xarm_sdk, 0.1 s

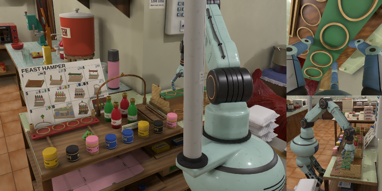R 478 -287 101, 1 0 -100, 100 -4 1, 86, tips 0 -61 146, 38 24 146, -40 24 147. Base. Camera -491 666 634, 75 -52 -40, -56 -83 3
arm.set_servo_cartesian([477.8, -286.9, 101.0, 179.4, 0.0, 88.0])
arm.set_gripper_position(512)
arm.move_thumb(0.0, -60.9, 146.4)
arm.move_index(38.3, 23.6, 146.4)
arm.move_middle(-39.8, 24.2, 146.7)
base.move(0.0, 0.0, 0.0)

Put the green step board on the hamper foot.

arm.set_servo_cartesian([477.8, -286.9, 98.0, 179.4, 0.0, 88.0])
arm.set_gripper_position(421)
arm.move_thumb(0.0, -47.4, 146.7)
arm.move_index(36.0, 15.2, 145.4)
arm.move_middle(-35.1, 14.4, 145.6)
base.move(-0.2, 0.2, 0.0)
